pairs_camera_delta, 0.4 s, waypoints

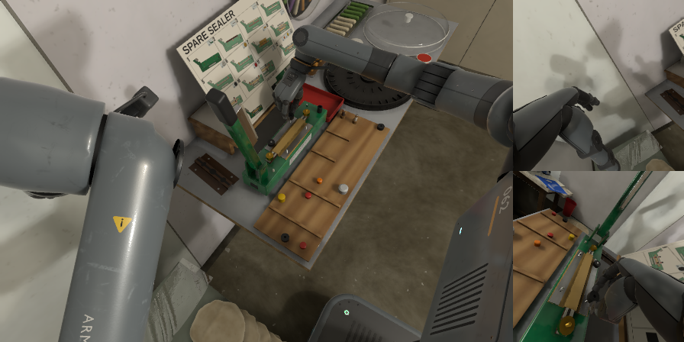R 104 -182 967, 7 55 83, -72 60 -34, 7, tips 16 31 123, 25 63 124, 6 45 64, -13 42 57. L -219 29 419, 7 55 83, 85 41 -34, 96, tips 17 13 122, 29 -106 123, 6 -107 125, -18 -107 121. Base. Camera 1660, -7 -55 -83

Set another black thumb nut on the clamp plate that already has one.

R: position x=+1 y=+7 z=+9 grip=-7 thumb thumb_x=+3 thumb_y=+11 thumb_z=-3 index index_x=-1 index_y=-11 index_z=-4 middle middle_x=+0 middle_y=+0 middle_z=+0 ring ring_x=+0 ring_y=+0 ring_z=+0 | L: position x=+0 y=+0 z=+0 | base forward=+0 left=+0 turn_left=+0.0
